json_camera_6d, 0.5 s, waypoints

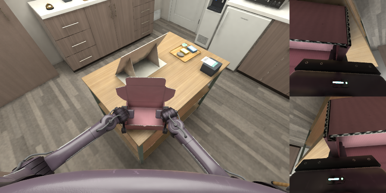R 120 108 835, 2 7 100, -100 -3 2, 9. L -115 104 837, 1 6 100, -100 -2 1, 9. Base. Camera 1563, 0 -58 -81
{"right": {"position": [0.120, 0.108, 0.835], "rotation": [-0.031, 0.997, -0.071, -0.999, -0.029, 0.019], "gripper": 0.009}, "left": {"position": [-0.115, 0.104, 0.837], "rotation": [-0.023, 0.998, -0.056, -1.000, -0.022, 0.014], "gripper": 0.009}, "base": [0.000, 0.000, 0.000]}

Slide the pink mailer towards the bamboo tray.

{"right": {"position": [0.121, 0.103, 0.829], "rotation": [-0.027, 0.998, -0.060, -0.999, -0.026, 0.020], "gripper": 0.000}, "left": {"position": [-0.114, 0.100, 0.831], "rotation": [-0.015, 0.999, -0.044, -1.000, -0.015, 0.010], "gripper": 0.000}, "base": [0.000, 0.000, 0.000]}
